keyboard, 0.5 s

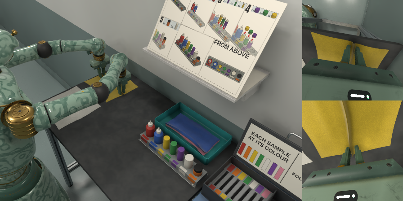R -167 948 1158, -1 100 1, 77 0 64, 15. L -303 948 1324, 0 100 1, 77 -1 64, 15. Base. Camera 962, 0 66 75, 100 0 0

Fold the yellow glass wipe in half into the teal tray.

R> w1 x7 L> x7
